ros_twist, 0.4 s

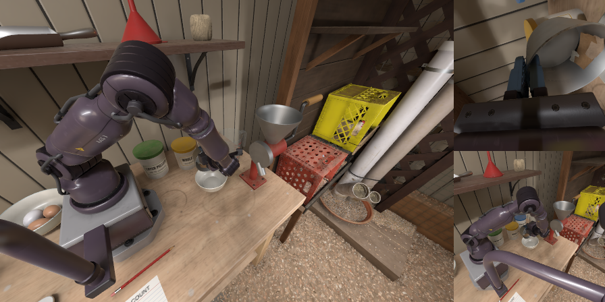R 329 5 171, 8 95 -31, -3 -31 -95, 7. Camera 122 -412 537, 47 62 -63, 80 -60 0

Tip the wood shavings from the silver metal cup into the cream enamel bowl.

twist: {linear: {x: -0.005, y: -0.053, z: -0.014}, angular: {x: 0.69, y: -0.06, z: 0.00}}
gripper: {position: 0.000}
